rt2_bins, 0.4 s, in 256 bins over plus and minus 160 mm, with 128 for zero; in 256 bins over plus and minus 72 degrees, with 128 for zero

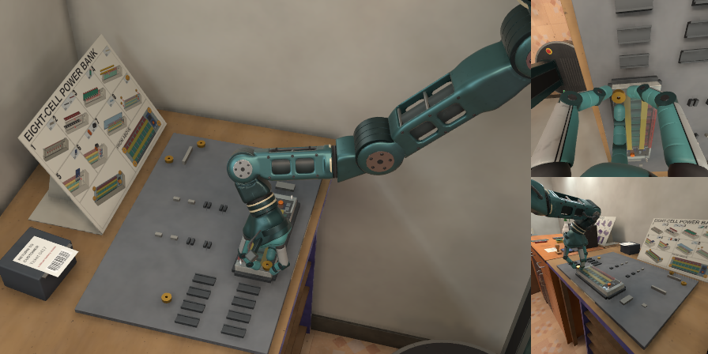R 501 181 59, 1 0 -100, 85 -52 0, 27, tips 0 -22 153, 18 11 152, -19 11 152. Base. Camera 182 1149 1267, 23 -69 -68, -95 -31 0

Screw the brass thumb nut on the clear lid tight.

0 128 129 128 128 128 215 209 128 128 128 128 128 128 128 128 128 128 128 128
